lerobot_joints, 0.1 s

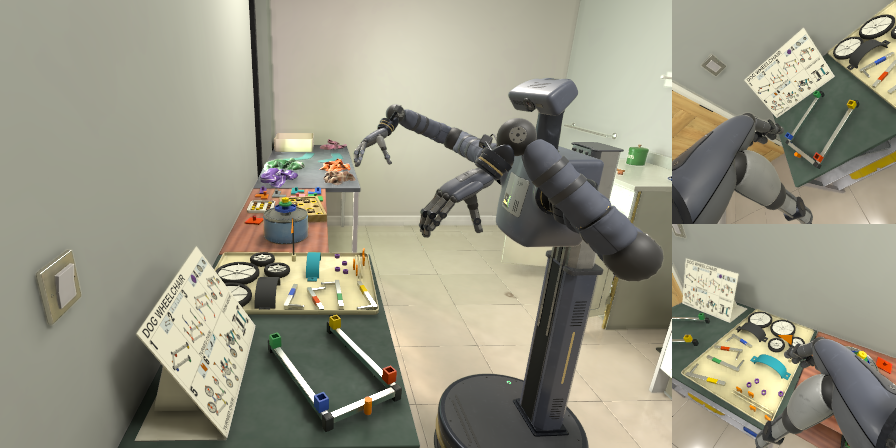R joints 117 79 -94 101 112 -66 28, 511 -330 1177, -5 50 -86, 100 9 0, 96, tips 15 -12 123, 21 106 124, 4 106 125, -13 107 122, -28 104 102. L joints 72 78 -31 111 83 -98 27, 454 408 1194, 0 0 -100, -100 0 0, 96, tips 15 12 123, 21 -106 124, 4 -106 125, -13 -107 122, -28 -104 102. Torso joints 692. Base. Camera 760 1266 1523, -7 -94 -35, -100 7 1
{"right_j1.pos": 116.6, "right_j2.pos": 79.2, "right_j3.pos": -94.3, "right_j4.pos": 100.9, "right_j5.pos": 111.8, "right_j6.pos": -65.7, "right_j7.pos": 27.7, "right_grip.pos": 100, "right_thumb_x.pos": 15.0, "right_thumb_y.pos": -12.1, "right_thumb_z.pos": 123.1, "right_index_x.pos": 21.1, "right_index_y.pos": 105.7, "right_index_z.pos": 124.2, "right_middle_x.pos": 4.0, "right_middle_y.pos": 106.3, "right_middle_z.pos": 125.3, "right_ring_x.pos": -12.5, "right_ring_y.pos": 106.7, "right_ring_z.pos": 121.6, "right_little_x.pos": -28.2, "right_little_y.pos": 104.4, "right_little_z.pos": 102.2, "left_j1.pos": 72.4, "left_j2.pos": 78.2, "left_j3.pos": -30.8, "left_j4.pos": 111.2, "left_j5.pos": 82.9, "left_j6.pos": -98.2, "left_j7.pos": 27.1, "left_grip.pos": 100, "left_thumb_x.pos": 15.1, "left_thumb_y.pos": 12.0, "left_thumb_z.pos": 123.1, "left_index_x.pos": 21.1, "left_index_y.pos": -105.7, "left_index_z.pos": 124.2, "left_middle_x.pos": 4.0, "left_middle_y.pos": -106.2, "left_middle_z.pos": 125.3, "left_ring_x.pos": -12.5, "left_ring_y.pos": -106.9, "left_ring_z.pos": 121.5, "left_little_x.pos": -28.1, "left_little_y.pos": -104.4, "left_little_z.pos": 102.2, "t1.pos": 692.0, "forward.pos": 0.0, "left.pos": 0.0, "turn_left.pos": 0.0}

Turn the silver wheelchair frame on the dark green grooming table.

{"right_j1.pos": 116.6, "right_j2.pos": 79.1, "right_j3.pos": -94.2, "right_j4.pos": 101.0, "right_j5.pos": 111.7, "right_j6.pos": -65.7, "right_j7.pos": 28.0, "right_grip.pos": 100, "right_thumb_x.pos": 14.9, "right_thumb_y.pos": -12.0, "right_thumb_z.pos": 123.1, "right_index_x.pos": 21.1, "right_index_y.pos": 105.6, "right_index_z.pos": 124.3, "right_middle_x.pos": 3.9, "right_middle_y.pos": 106.3, "right_middle_z.pos": 125.3, "right_ring_x.pos": -12.6, "right_ring_y.pos": 106.7, "right_ring_z.pos": 121.6, "right_little_x.pos": -28.2, "right_little_y.pos": 104.3, "right_little_z.pos": 102.2, "left_j1.pos": 72.2, "left_j2.pos": 78.6, "left_j3.pos": -30.7, "left_j4.pos": 111.3, "left_j5.pos": 83.2, "left_j6.pos": -98.0, "left_j7.pos": 27.0, "left_grip.pos": 100, "left_thumb_x.pos": 15.1, "left_thumb_y.pos": 12.0, "left_thumb_z.pos": 123.1, "left_index_x.pos": 21.1, "left_index_y.pos": -105.7, "left_index_z.pos": 124.2, "left_middle_x.pos": 4.0, "left_middle_y.pos": -106.2, "left_middle_z.pos": 125.3, "left_ring_x.pos": -12.5, "left_ring_y.pos": -106.9, "left_ring_z.pos": 121.5, "left_little_x.pos": -28.1, "left_little_y.pos": -104.4, "left_little_z.pos": 102.2, "t1.pos": 692.0, "forward.pos": 21.6, "left.pos": 1.1, "turn_left.pos": 6.4}
